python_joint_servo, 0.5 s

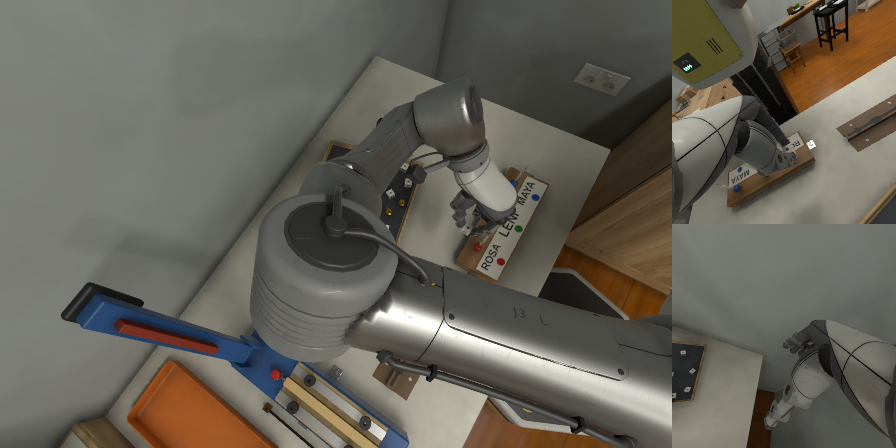R joints 108 49 -65 87 -100 92 -118, 623 -41 461, 0 0 -100, 100 0 0, 104, tips 9 -10 133, 25 112 135, 7 113 135, -11 113 131. L joints 97 58 -112 111 -48 74 68, 390 182 160, -2 14 -99, 97 25 1, 4, tips 16 -35 134, 17 -63 136, 7 -48 70, -11 -46 62. Torso joints 708. Camera 331 442 778, 34 -12 -93, -63 -77 -13
right.servo_j([1.879, 0.848, -1.131, 1.525, -1.744, 1.608, -2.067])
right.gripper.move(0.104)
right.move_thumb(0.009, -0.010, 0.133)
right.move_index(0.025, 0.112, 0.135)
right.move_middle(0.007, 0.113, 0.135)
right.move_ring(-0.011, 0.113, 0.131)
left.servo_j([1.700, 1.017, -1.958, 1.943, -0.841, 1.293, 1.180])
left.gripper.move(0.004)
left.move_thumb(0.016, -0.035, 0.134)
left.move_index(0.017, -0.063, 0.136)
left.move_middle(0.007, -0.048, 0.070)
left.move_ring(-0.011, -0.046, 0.062)
torso.move(0.708)

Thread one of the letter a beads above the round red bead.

right.servo_j([1.879, 0.849, -1.131, 1.526, -1.744, 1.607, -2.066])
left.servo_j([1.680, 0.979, -1.949, 2.025, -0.831, 1.173, 1.311])
left.gripper.move(0.000)
left.move_thumb(0.017, -0.043, 0.133)
left.move_index(0.018, -0.056, 0.134)
